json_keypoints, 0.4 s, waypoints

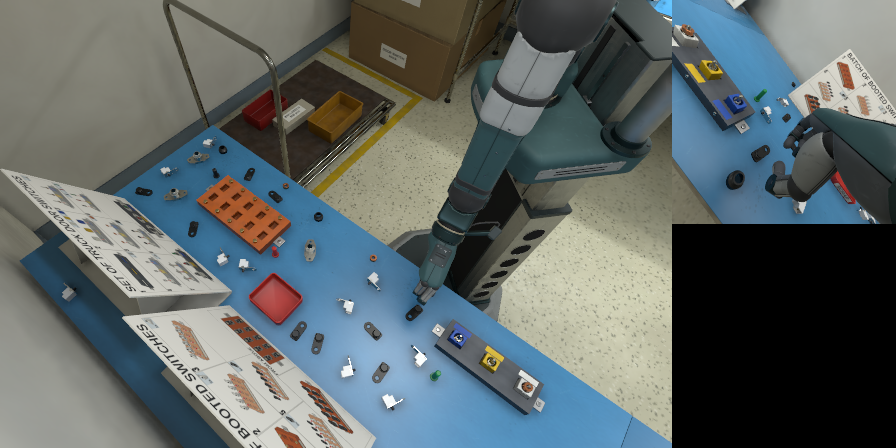R 320 312 71, 9 0 -100, 59 80 6, 13, tips 18 27 106, 18 67 108, 7 43 74. Base. Camera 579 613 870, -10 -52 -85, -99 15 2
{"arm": {"points": [308.6, 311.2, 190.5, 310.0, 298.3, 70.1, 329.8, 325.3, 72.1], "thumb": [17.5, 26.9, 106.5], "index": [17.6, 67.4, 108.0], "middle": [6.6, 43.5, 73.7]}, "base": [0.0, 0.0, 0.000]}

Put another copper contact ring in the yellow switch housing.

{"arm": {"points": [397.3, 191.4, 170.7, 386.6, 186.1, 50.2, 416.2, 201.5, 51.5], "thumb": [17.7, 26.7, 106.3], "index": [17.6, 67.3, 108.0], "middle": [6.6, 43.5, 73.6]}, "base": [0.0, 0.0, 0.001]}
